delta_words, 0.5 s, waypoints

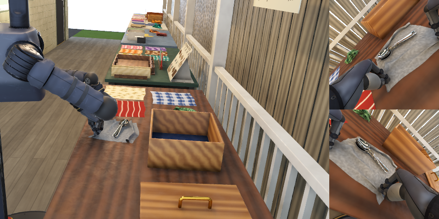R -276 665 1488, 1 100 0, 100 -1 -1, 0, tips 15 47 122, 23 45 124, 6 45 124, -10 43 56, -22 41 51. L -250 666 1701, 1 100 0, -97 1 22, 0, tips 15 -46 124, 24 -46 124, 6 -46 125, -10 -43 56, -22 -41 51. Base. Camera 686, 3 33 94, 100 -8 0

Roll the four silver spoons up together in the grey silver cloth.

R left 2 up 14 tipleft 1t500495502i500504501m501505501r500499502l501499502 L left 7 up 13 tipleft 1 open 1t500503500i499496501m500495501r500502505l501501505 B500500500
